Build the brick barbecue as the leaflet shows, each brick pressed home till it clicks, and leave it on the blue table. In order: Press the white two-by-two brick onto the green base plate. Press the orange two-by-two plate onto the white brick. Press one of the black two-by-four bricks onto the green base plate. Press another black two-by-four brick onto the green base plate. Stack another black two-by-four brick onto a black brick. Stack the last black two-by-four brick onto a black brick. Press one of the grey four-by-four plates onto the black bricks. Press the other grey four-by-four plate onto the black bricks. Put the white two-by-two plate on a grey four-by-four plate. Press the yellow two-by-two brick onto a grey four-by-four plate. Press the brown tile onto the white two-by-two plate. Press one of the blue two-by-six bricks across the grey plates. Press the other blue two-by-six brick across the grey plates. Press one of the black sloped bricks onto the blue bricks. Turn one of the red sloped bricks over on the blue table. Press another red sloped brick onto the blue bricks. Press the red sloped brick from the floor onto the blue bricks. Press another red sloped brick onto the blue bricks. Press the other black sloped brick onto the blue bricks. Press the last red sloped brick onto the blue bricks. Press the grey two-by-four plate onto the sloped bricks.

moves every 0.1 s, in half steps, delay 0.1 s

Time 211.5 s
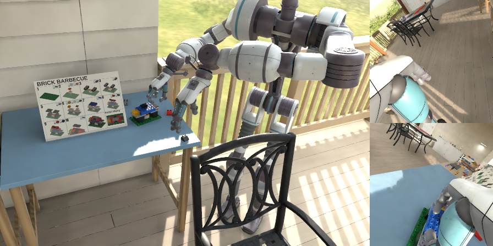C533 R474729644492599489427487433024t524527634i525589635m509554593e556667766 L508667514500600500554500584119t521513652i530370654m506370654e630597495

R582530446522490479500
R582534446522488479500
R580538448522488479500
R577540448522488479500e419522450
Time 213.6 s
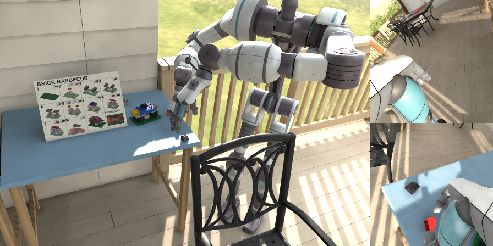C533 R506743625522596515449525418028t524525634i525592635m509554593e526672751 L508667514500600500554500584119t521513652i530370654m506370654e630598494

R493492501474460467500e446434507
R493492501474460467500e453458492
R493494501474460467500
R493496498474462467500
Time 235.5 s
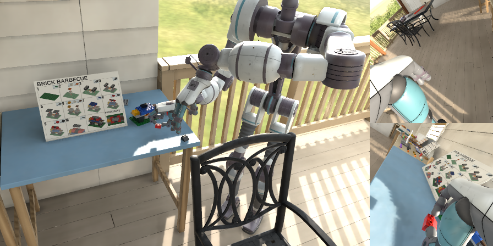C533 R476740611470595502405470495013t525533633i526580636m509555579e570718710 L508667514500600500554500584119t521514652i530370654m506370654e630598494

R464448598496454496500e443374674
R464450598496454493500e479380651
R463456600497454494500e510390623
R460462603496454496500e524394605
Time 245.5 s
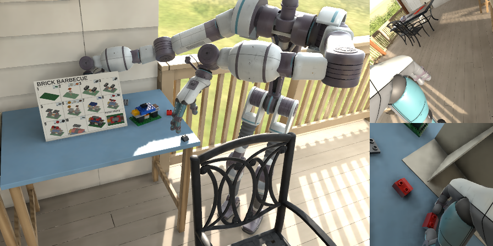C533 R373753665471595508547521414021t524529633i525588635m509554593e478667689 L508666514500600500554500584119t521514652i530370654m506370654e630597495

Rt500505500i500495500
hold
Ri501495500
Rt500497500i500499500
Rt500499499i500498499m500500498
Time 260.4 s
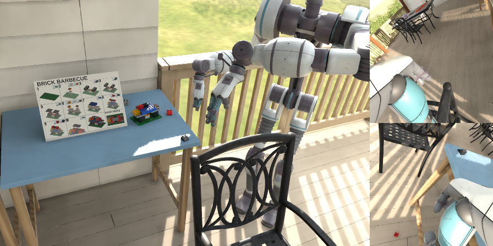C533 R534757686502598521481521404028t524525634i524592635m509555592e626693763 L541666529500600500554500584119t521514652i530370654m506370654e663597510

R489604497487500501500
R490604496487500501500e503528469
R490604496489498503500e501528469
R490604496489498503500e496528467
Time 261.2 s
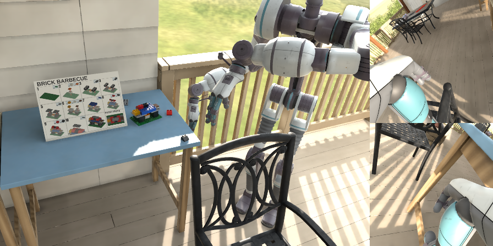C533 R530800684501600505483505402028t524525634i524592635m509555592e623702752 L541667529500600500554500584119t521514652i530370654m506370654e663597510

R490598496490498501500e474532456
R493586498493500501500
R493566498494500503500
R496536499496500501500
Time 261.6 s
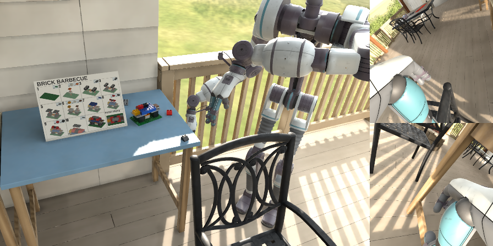C533 R528820683500600498484498401028t524525634i524592635m509555592e618709743 L541666529500600500554500584119t521514652i530370654m506370654e663597510

R499512499
hold
hold
R500500500 L500498500
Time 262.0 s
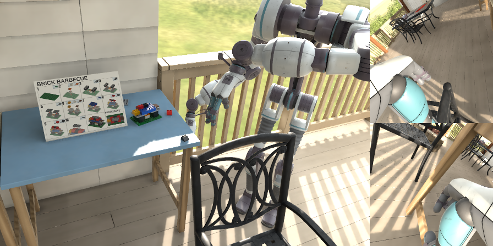C533 R528825683500600495484495401028t524525634i524592635m509555592e616711741 L541666529500600500554500584119t521514652i530370654m506370654e663597510

R500504503
R501506504
R501510504e497502506 L500498500e499508493
R503512503e494504508 Le497512489
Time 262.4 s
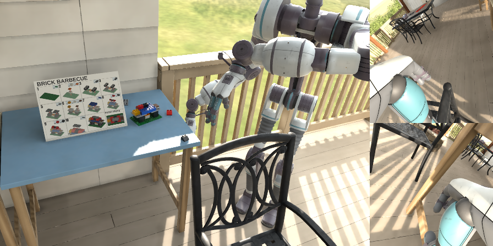C533 R528825683500600496484496401028t524525634i524592635m509555592e616711741 L541666529500600500554500584119t521514652i530370654m506370654e664597510

R503516503503500500500e494506508 Le497516486
R500514497e496510501 Le496510487
R500518500500500500500e494512500 Le496512487
R503524506e496516501 Le495520486
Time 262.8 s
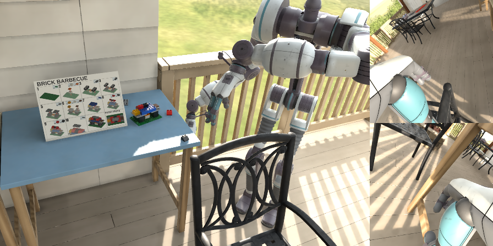C533 R528828684500600497484497401028t524525634i524592635m509555592e615712742 L541666529500600500554500584119t521514652i530370654m506370654e663599507

R500524500e494518500 Le495518486
R499528499e494520500 L500496500e495520486
R499528499e493524501 Le495524486
R500532500e496526501 Le493526484
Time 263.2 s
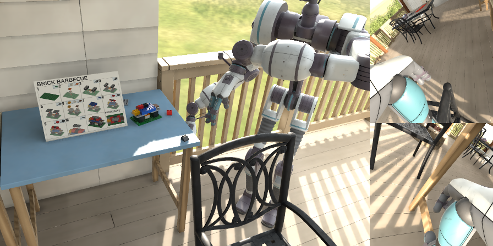C533 R529833685500600497484497401028t524525634i524592635m509555592e614715742 L541666529500600500554500584119t521514652i530370654m506370654e662604504

R500534500500500500500e496530501 Le492528486
R500536497e496532501 Le493526487
R499538499e496534501 Le493528487
R499540499e497536500 Le493530490
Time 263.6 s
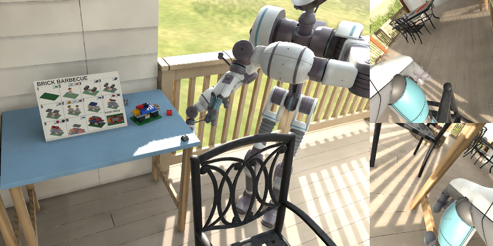C533 R529841685500600497484497401028t524525634i524592635m509555592e613721743 L541666529500600500554500584119t521514652i530370654m506370654e661610501

R499540499e497538500 L499498499e493530490
R500542500e497538500 Le492530491
R499544499e496540499 Le493530493
R499544496e494540497 L499498501e494528494
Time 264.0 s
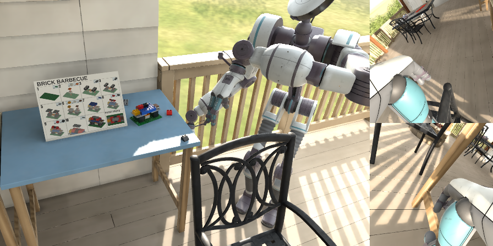C533 R529849685500600497484497401028t524525634i524592635m509555592e612728743 L541666529500600500554500584119t521514652i530370654m506370654e660616499

R500546497e494540497 Le493526496
R499548499e496540496 Le494524497
R499548499e496542496 Le494526497
R500546500e497542497 Le494526497
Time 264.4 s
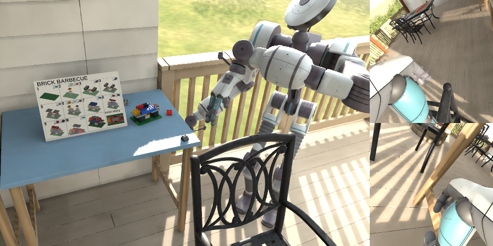C533 R529859684500600497484497401028t524525634i524592635m509555592e611737742 L541666529500600500554500584119t521514652i530370654m506370654e659621498

R500546500e497540500 Le494526497
R499544499499500501500e496540499 Le496526499
R500542497e497538497 Le496524499
R500540500e497536497 Le494522500
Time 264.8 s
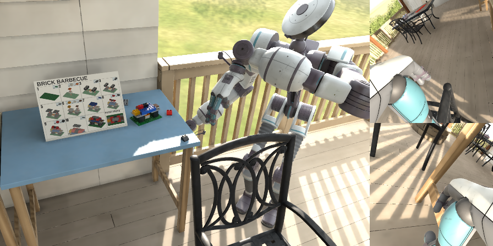C533 R528868684500600496484496401028t524525634i524592635m509555592e610745741 L541666529500600500554500584119t521514652i530370654m506370654e658627498

R500540500e497536497 Le494522500
R499540499e497538497 Le494522500
R499542499e497540497 Le494522500
R499544499e496540496 Le494522500
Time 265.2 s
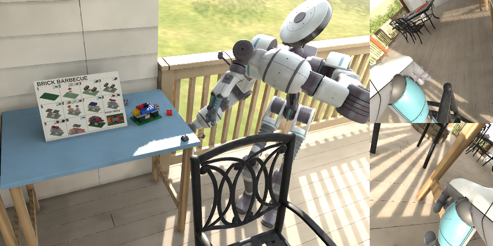C533 R528876684500600496484496401028t524525634i524592635m509555592e610753741 L541666529500600500554500584119t521514652i530370654m506370654e657631498

R500544500e497538497 Le494522500
R500542500e497538497 Le494522500
R500542500e497540497 Le494522500
R499544499e497540494 Le494524500
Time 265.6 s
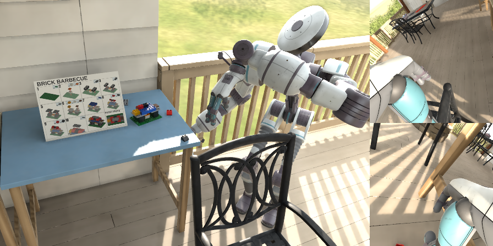C533 R528885684500600496484496401028t524525634i524592635m509555592e609761740 L541666529500600500554500584119t521514652i530370654m506370654e656636498

R499542499e497540494 Le494522500
R500542500e497538497 L500502500e494522500
R500540500e499538499 Le493522501
R500538500e499538499 Le492524500
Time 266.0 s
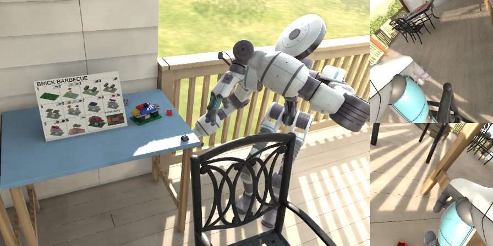C533 R528894684500600496484496401028t524525634i524592635m509555592e609769739 L541666529500600500554500584119t521514652i530370654m506370654e654640498

R499536499e500536500 Le492524500
R500536500e500536500 Le492524500
R500534500e500534497 Le492520500
R500530500e500530497 Le493518501
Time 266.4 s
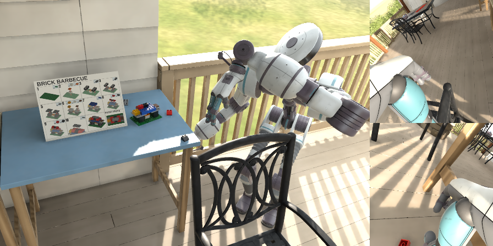C533 R528901683500600496484496401028t524525634i524592635m509555592e608776739 L541666529500600500554500584119t521514652i530370654m506370654e653645498

R499528499e499526496 Le494514500
R500526500e499524496 Le494516500
R500522500e500520497 L499502499e494512500
R501520501e499518499 Le496512499
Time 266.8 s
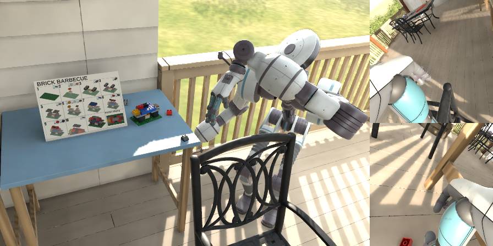C533 R528907683500600496484496401028t524525634i524592635m509555592e608782738 L541666529500600500554500584119t521514652i530370654m506370654e651648498

R501518499e499516499 Le497510500
R501516499e500514497
R499512499e500512497 L500502500
R499508499e499510499
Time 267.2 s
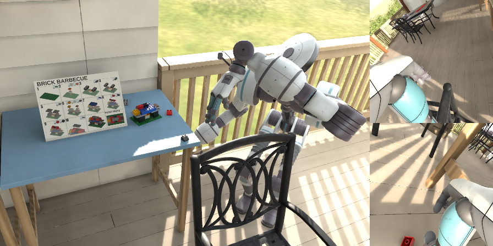C533 R528911683500600496484496401028t524525634i524592635m509555592e608785738 L541666529500600500554500584119t521514652i530370654m506370654e651650498

R500506500
R500504500
hold
hold
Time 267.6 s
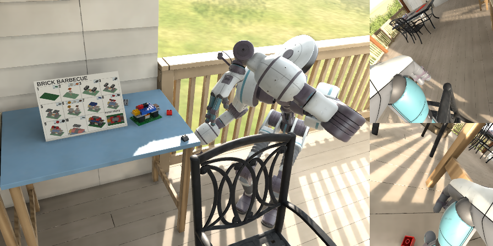C533 R528912683500600496484496401028t524525634i524592635m509555592e608786738 L541666529500600500554500584119t521514652i530370654m506370654e650651498

hold
R499526501
R497552503503500500500
R497572503
R497574503504498499500
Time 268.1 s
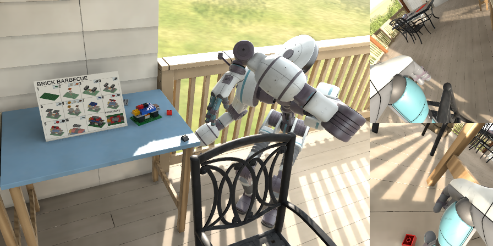C533 R528917683500600497484497401028t524525634i524592635m509555592e606789735 L541666529500600500554500584119t521514652i530370654m506370654e650651498

R497576503504498499500
R494574503506498500500
R496566504
R497552503506500500500
